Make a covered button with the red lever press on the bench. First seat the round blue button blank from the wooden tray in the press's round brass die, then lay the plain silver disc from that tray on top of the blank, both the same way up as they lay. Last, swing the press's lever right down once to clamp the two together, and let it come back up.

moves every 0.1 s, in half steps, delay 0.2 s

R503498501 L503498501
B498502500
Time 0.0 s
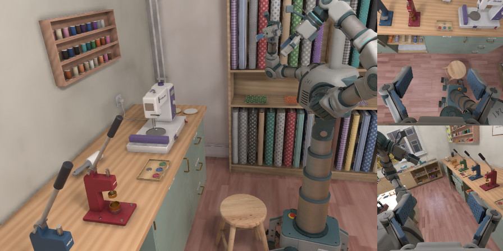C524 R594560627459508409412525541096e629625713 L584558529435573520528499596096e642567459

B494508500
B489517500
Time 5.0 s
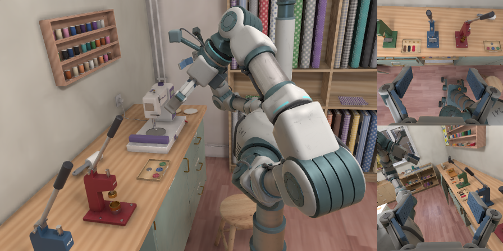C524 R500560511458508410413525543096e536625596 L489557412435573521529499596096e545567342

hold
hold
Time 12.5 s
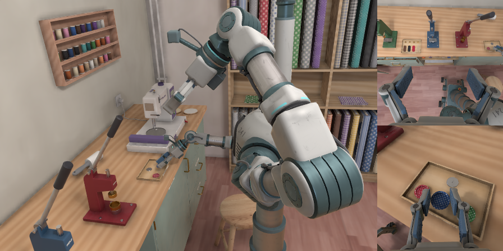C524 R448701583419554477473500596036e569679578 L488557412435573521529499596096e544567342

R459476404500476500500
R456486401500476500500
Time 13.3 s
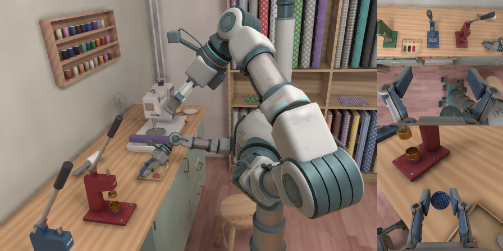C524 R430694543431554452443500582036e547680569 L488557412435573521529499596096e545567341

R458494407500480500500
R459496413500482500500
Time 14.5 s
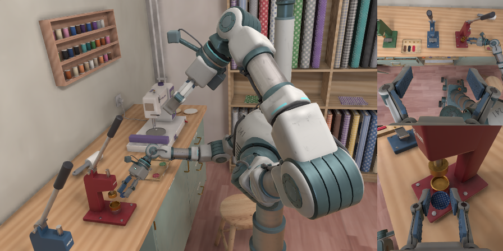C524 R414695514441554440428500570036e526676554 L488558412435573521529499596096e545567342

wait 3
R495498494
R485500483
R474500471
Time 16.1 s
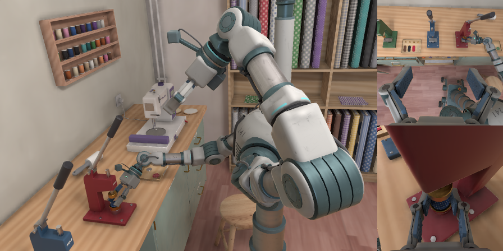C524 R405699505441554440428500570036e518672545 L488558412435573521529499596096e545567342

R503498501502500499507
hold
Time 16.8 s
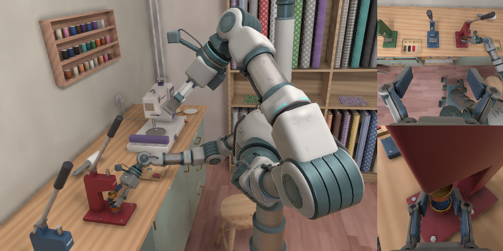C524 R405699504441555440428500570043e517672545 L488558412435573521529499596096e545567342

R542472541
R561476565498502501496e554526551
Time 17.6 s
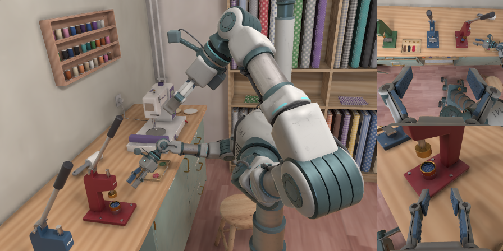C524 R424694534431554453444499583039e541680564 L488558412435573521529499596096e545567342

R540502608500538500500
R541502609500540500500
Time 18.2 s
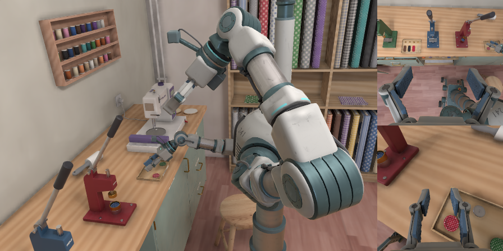C524 R437695569417554486483500599039e560683572 L488558412435573521529498596096e545568341

R515524578500528500500
R498536553500520500500
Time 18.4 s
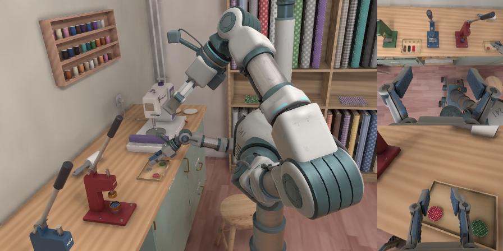C524 R440696580416554497496500600039e564683572 L488557412435573521529499596096e544568341

R489532526
R488520508502504499500
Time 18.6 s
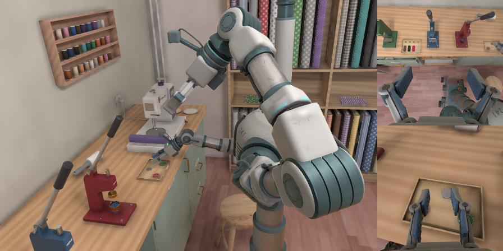C524 R440700586416554503504501600039e564684571 L488557412435573521529499596096e545567342

R493508499
hold
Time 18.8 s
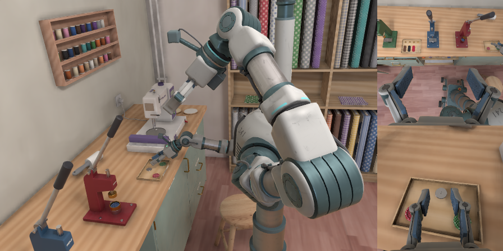C524 R438703588416554504505500600039e562684570 L488558412435573521529499596096e544567342

hold
hold
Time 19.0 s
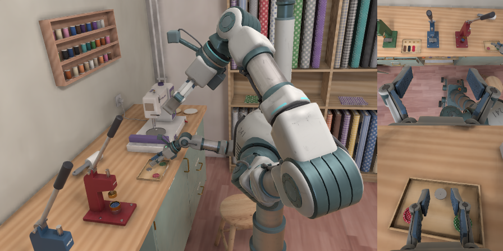C524 R438703588416555505506500600039e562685570 L488558412435573521529499596096e544567342

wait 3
R502498499
hold
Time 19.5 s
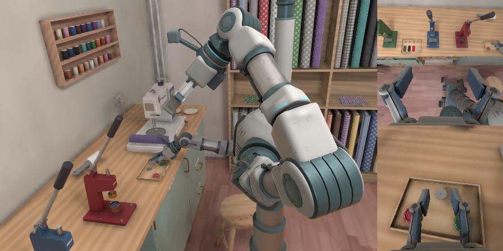C524 R438703587416555505506500600039e562685570 L488558412435573521529499596096e545567342

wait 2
R494504501
R485512501
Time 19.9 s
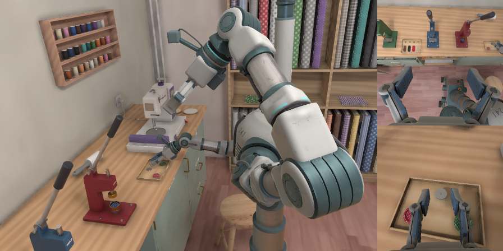C524 R438703587416555505506500600039e562685570 L488558412435573521529499596096e545567342

R478520500
R476526501
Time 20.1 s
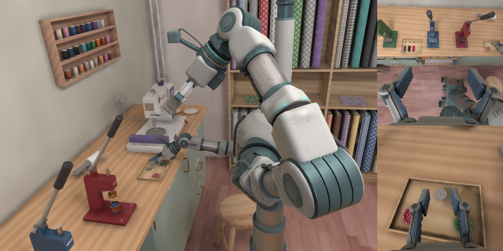C524 R436705588416555505506500600039e560685569 L488557412435573521529499596096e545567342

R481526503
R489520501
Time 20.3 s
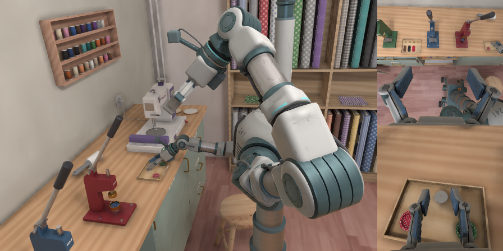C524 R433708588416555505506500600039e557685568 L488558412435573521529499596096e545567342

R497514499
R500512500
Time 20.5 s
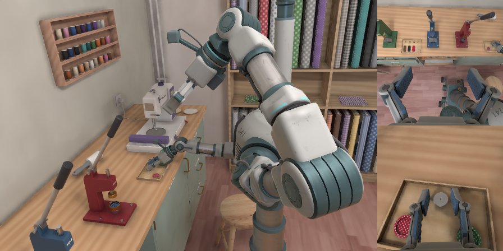C524 R432711588416555505506500600039e556684568 L488558412435573521529499596096e545567342

hold
hold
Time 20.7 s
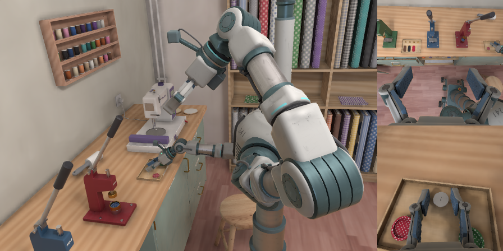C524 R432712588416555505506500600039e555685568 L488558412435573521529499596096e545568342

hold
R502502499498500501488
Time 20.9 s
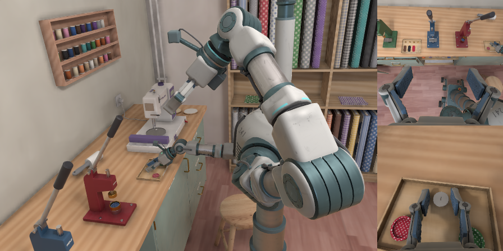C524 R431712588416554505506499600040e555685567 L488557412435573521529499596096e545567342

hold
hold
hold
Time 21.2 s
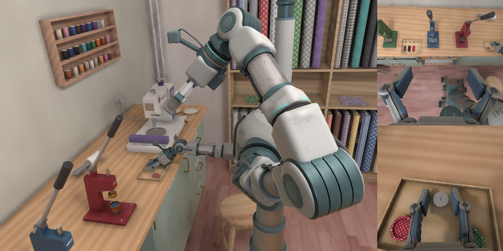C524 R431712588416553505506500600033e555685567 L488558412435573521529499596096e544567342

hold
R504502500499500498496
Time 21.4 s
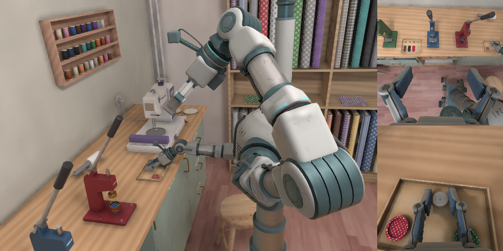C524 R431712588416553505506499600031e555685567 L488558412435573521529499596096e544567342

hold
hold
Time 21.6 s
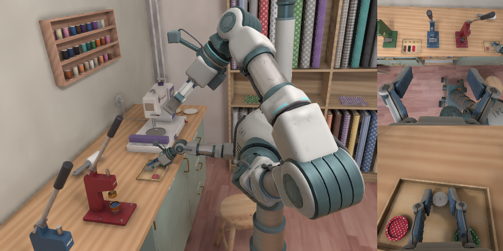C524 R431712588416553505506499600031e555685567 L488558412435573521529499596096e544567342

R506490499
R511472499
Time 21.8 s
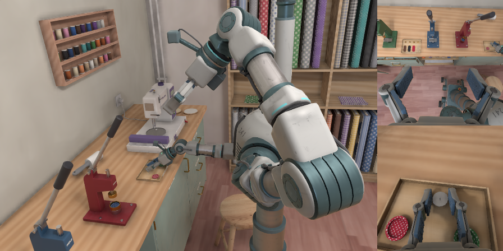C524 R431712588416553505506499600030e555685567 L488558412435573521529499596096e544567342

R513440495500498500500
R515420481500492500500
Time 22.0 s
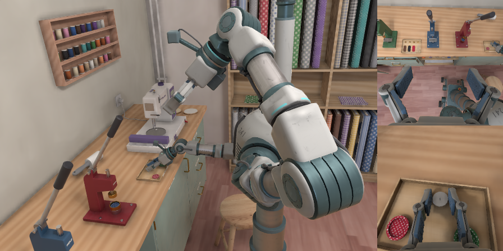C524 R432710588416554505506500600030e556685568 L488558412435573521529499596096e545567342

R506428450500482500500e499490512
R493448420498472501500e487492505
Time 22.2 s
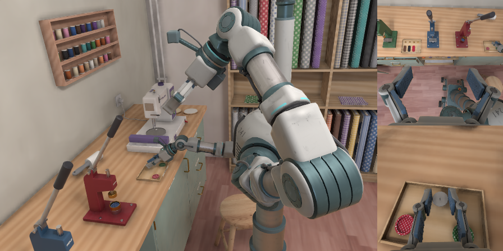C524 R434702586416554503503500600030e558684570 L488558412435573521529499596096e545567342

R482472404498464501500e478492500
R479486398500462500500
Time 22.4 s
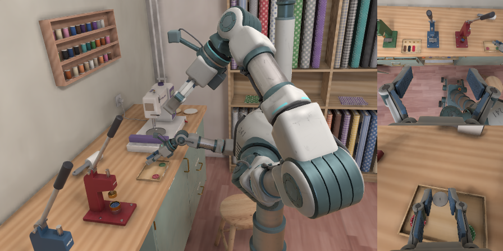C524 R433696578416554495494500600030e557683570 L488557412435573521529499596096e545567341

R478490397500462500500
R478492397498462501500
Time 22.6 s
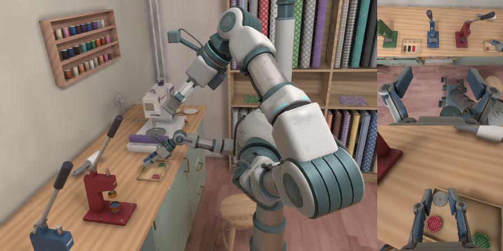C524 R431695567418554484480500598030e554682570 L488557412435573521529499596096e545567341

R478492397498462501500
R480492396498462501500
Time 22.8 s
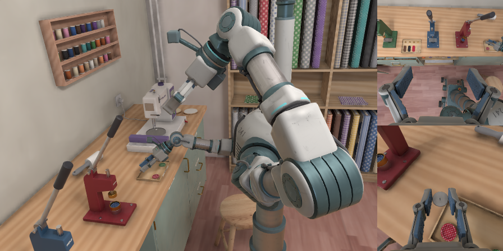C524 R428695556421554472467500594030e550681569 L488558412435573521529499596096e544567341

R481492397500462500500
R480492400500462500500
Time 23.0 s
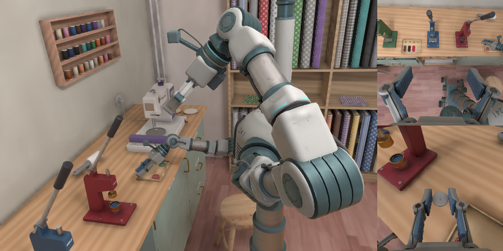C524 R426694545425554461454500589030e545680567 L488558412435573521529499596096e545567341

R478492401498466501500e442490462
R475496405498470501500e441490456
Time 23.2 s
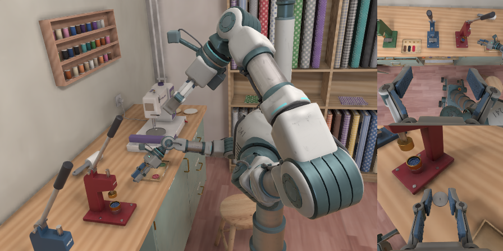C524 R423694534432555451442500581030e539679565 L488558412435573521529499596096e545567341

R473502422500478500500e448488460
R473506444500486500500
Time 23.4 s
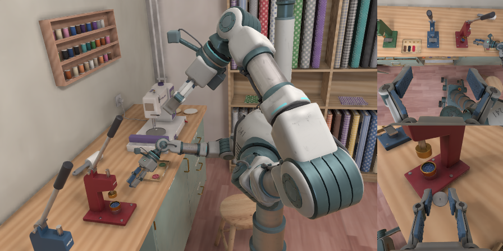C524 R420694523438554443433500574030e533678560 L488558412435573521529499596096e545567341

R480504465
R488502481
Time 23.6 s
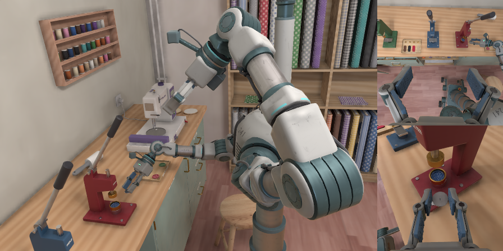C524 R418694518441555441429500571030e530677558 L488558411435573521529499596096e545567341

R496500493
hold
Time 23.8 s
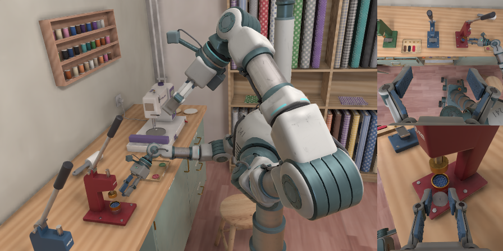C524 R415695514442554440428500570030e526676555 L488558411435573521529498596096e545567341

hold
hold
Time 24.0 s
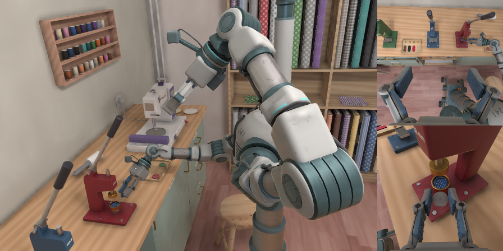C524 R415696514441554440428500570030e526676555 L488558412435573521529499596096e545567342

hold
hold
R504496503
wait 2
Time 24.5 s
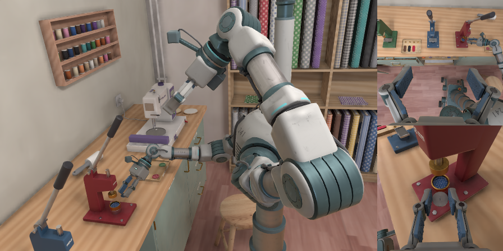C524 R415696514441554440428500570030e526676555 L488558412435573521529499596096e545567342

hold
R495498494
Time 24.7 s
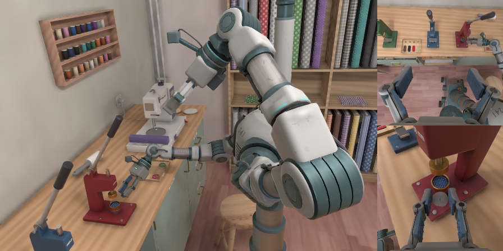C524 R415695514441554440428500570030e527676555 L488558412435573521529499596096e545567342

R485500483
R474502471
R465504464
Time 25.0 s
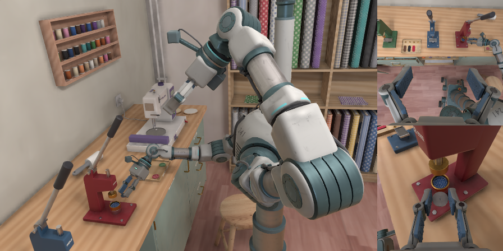C524 R414696513441554440428500570030e525675553 L488558412435573521529499596096e545567342

R469504466
R478506475
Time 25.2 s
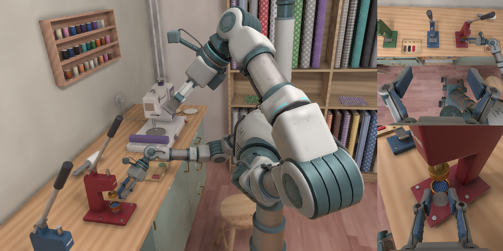C524 R412696511442554440428500570030e523675552 L488558412435573521529499596096e545567342

R489508488
R497508495500500500510
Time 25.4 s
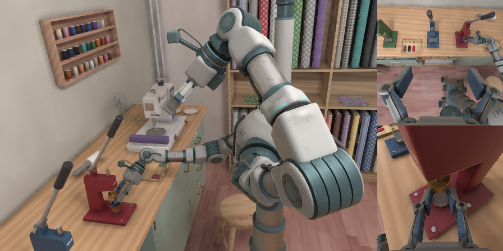C524 R407697506442554440428500570030e518672547 L488558411435573521529499596096e545567342

R503504501500500500507
hold
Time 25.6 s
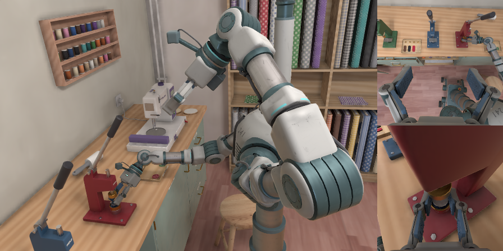C524 R406699505441554440428500570031e518672546 L488558411435573521529498596096e545567342

hold
hold
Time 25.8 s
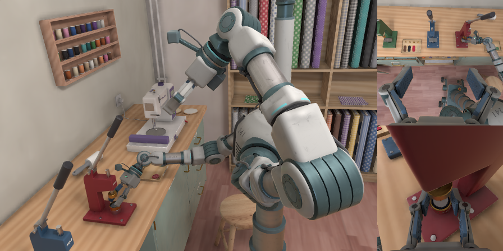C524 R406699505442554440428500570038e518672546 L488558412435573521529499596096e545567342

hold
R508486507
R520476517
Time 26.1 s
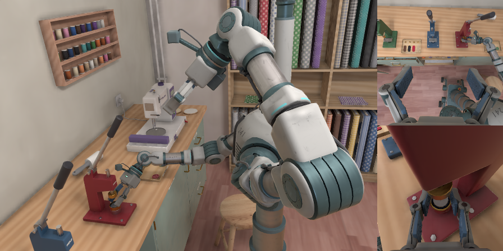C524 R406699505442554440428500570038e518672546 L488558412435573521529499596096e545567342

R542472541501500502500
R560470559501498502526
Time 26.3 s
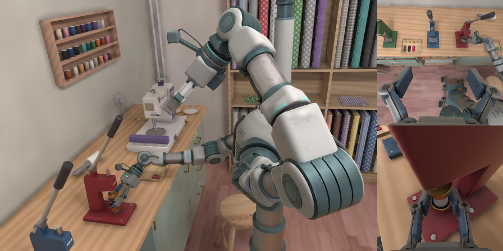C524 R407698506441554440428500570038e519673548 L488558411435573521529498596096e545567342

R558446556501490506500e539508550
R546418537504480512500e518490543
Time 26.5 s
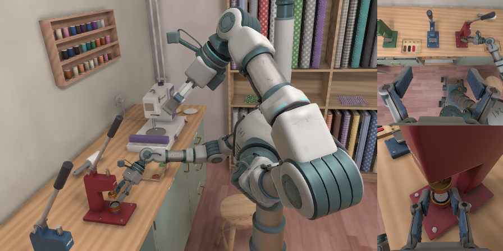C524 R412695511441555440429499570038e525675554 L488558411435573521529498596096e545567342

R530396518508474516500e493472535
R518388504508470516500e475460526
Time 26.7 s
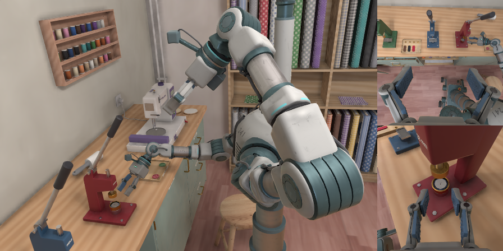C524 R418689516442553438426497567059e528674559 L488557412435573521529499596096e545567342

R512382496507468519500
R513382495507468519500
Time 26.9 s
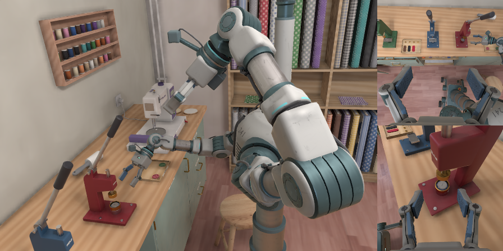C524 R420678518445552435420490559064e526670563 L488557412435573521529499596096e545567342

R514382497507470519500
R515386499507470519500
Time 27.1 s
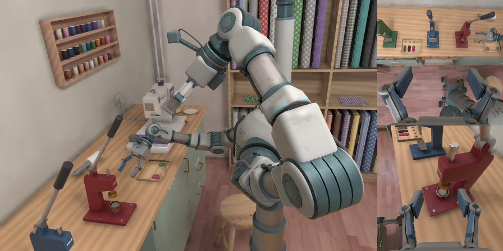C524 R421666517450551430414483549064e522665565 L488558412435573521529499596096e545568341

R513384500507470519500
R512386498508470516500e458436497
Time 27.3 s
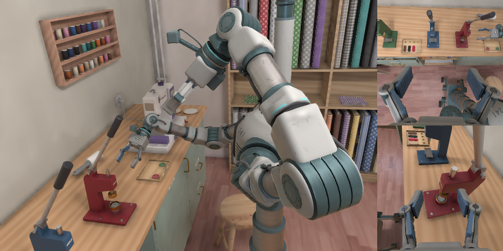C524 R423654517454550426411476539064e519659566 L488558411435573521529498596096e545568341

R514384497509470518500
R516386496507470519500
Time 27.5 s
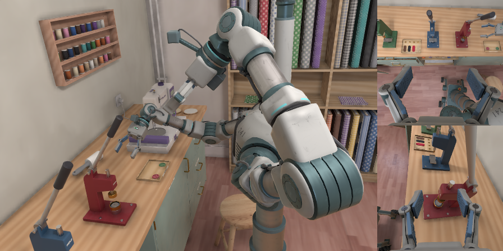C524 R424645517458550424410470531064e517656567 L488558412435573521529499596096e545568341

R515386499507470519500
R515386499509470518500
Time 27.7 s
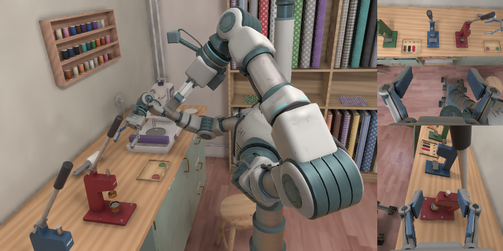C524 R425630516465550421409462516064e510644566 L488558412435573521529499596096e545568341

R515390494509470518500
R512400485507472517500
